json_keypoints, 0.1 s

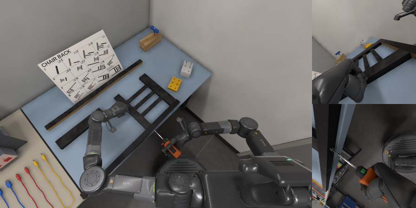R 231 243 10, -62 79 -2, 10 6 -99, 0, tips 15 41 119, 20 57 122, 4 45 120, -13 51 121, -29 61 109. L 467 475 33, 21 -30 -93, -67 64 -36, 0, tips 21 -44 80, 17 -52 126, 6 -43 75, -10 -40 66, -23 -39 60. Base. Camera 106 354 930, 42 -7 -90, -1 -100 7
{"right": {"points": [305.2, 148.7, 12.2, 230.0, 242.4, 20.0, 232.0, 243.6, 0.2], "thumb": [15.1, 41.5, 118.9], "index": [19.7, 57.3, 121.9], "middle": [3.9, 45.2, 120.0], "ring": [-12.7, 51.2, 120.8], "little": [-29.4, 61.3, 109.3]}, "left": {"points": [442.0, 512.0, 144.6, 460.6, 481.9, 29.5, 474.1, 469.0, 36.7], "thumb": [21.3, -43.7, 80.3], "index": [16.5, -51.8, 125.6], "middle": [6.0, -43.2, 74.6], "ring": [-10.1, -39.9, 66.1], "little": [-22.6, -38.8, 60.2]}, "base": [0.0, 0.0, 0.000]}

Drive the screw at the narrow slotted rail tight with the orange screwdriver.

{"right": {"points": [311.0, 154.4, 12.0, 234.4, 246.7, 22.6, 236.2, 248.3, 2.7], "thumb": [19.5, 71.4, 103.0], "index": [19.5, 38.8, 115.0], "middle": [4.7, 43.3, 119.2], "ring": [-12.6, 50.7, 120.7], "little": [-28.9, 58.4, 108.9]}, "left": {"points": [441.6, 505.0, 121.1, 455.4, 476.3, 5.0, 468.9, 463.1, 11.6], "thumb": [21.7, -44.5, 80.7], "index": [16.5, -51.2, 124.5], "middle": [6.0, -43.2, 74.5], "ring": [-10.3, -40.0, 66.2], "little": [-22.6, -38.8, 60.1]}, "base": [-0.1, 0.1, 0.000]}
